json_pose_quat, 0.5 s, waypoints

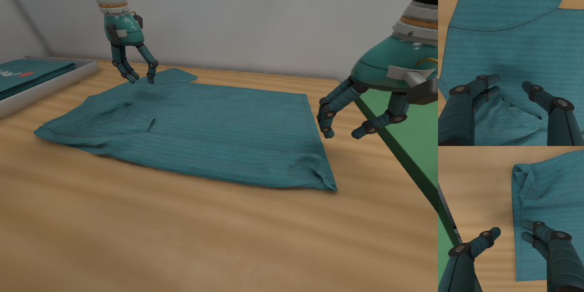R 489 -82 65, 7 3 -100, -21 98 1, 34, tips 0 -26 145, 12 25 146, -12 25 146. L 510 439 69, 9 5 -99, 21 -98 -3, 36, tips 0 27 145, 12 -26 146, -12 -26 146. Base. Head 25 45. Camera 182 34 249, 64 30 -71, 42 -91 0
{"right": {"position": [0.489, -0.082, 0.065], "rotation": [0.037, -0.104, 0.994, 0.011], "gripper": 0.034, "thumb": [0.000, -0.026, 0.145], "index": [0.012, 0.025, 0.146], "middle": [-0.012, 0.025, 0.146]}, "left": {"position": [0.510, 0.439, 0.069], "rotation": [0.021, -0.993, -0.104, -0.046], "gripper": 0.036, "thumb": [0.000, 0.027, 0.145], "index": [0.012, -0.026, 0.146], "middle": [-0.012, -0.026, 0.146]}, "base": [0.000, 0.000, 0.000], "head": [0.436, 0.784]}

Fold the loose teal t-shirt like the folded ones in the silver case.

{"right": {"position": [0.655, -0.020, 0.158], "rotation": [0.209, -0.094, 0.971, 0.071], "gripper": 0.036, "thumb": [0.000, -0.027, 0.145], "index": [0.012, 0.026, 0.146], "middle": [-0.012, 0.026, 0.146]}, "left": {"position": [0.666, 0.487, 0.162], "rotation": [0.090, -0.962, -0.085, -0.245], "gripper": 0.038, "thumb": [0.000, 0.028, 0.145], "index": [0.012, -0.027, 0.146], "middle": [-0.012, -0.027, 0.146]}}
